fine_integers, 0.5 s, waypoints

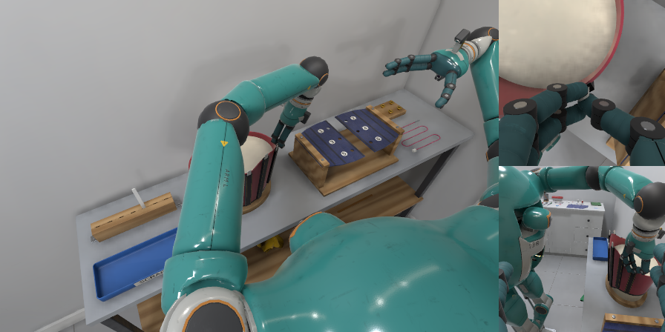R 400 -346 412, -22 96 -16, 97 24 10, 126, tips 0 -75 146, 12 74 147, -12 74 147. L 515 -58 217, 8 28 -96, 63 -76 -17, 0, tips 0 5 144, 12 -3 145, -12 -3 145. Base. Camera -42 191 804, 64 -17 -75, -31 -95 -4
40011,-34604,41226,-10772,-15081,-10420,12610,0,-7490,14558,1152,7364,14674,-1151,7364,14674,51509,-5850,21715,-27259,-9459,-2504,0,0,505,14408,1151,-291,14538,-1151,-269,14462,0,0,0

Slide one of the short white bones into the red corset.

40034,-34597,41257,-10769,-15084,-10423,12610,0,-7487,14560,1151,7360,14675,-1152,7360,14675,51756,-6299,22211,-27246,-9455,-2468,0,0,921,14448,1151,-739,14577,-1151,-684,14497,8,21,3
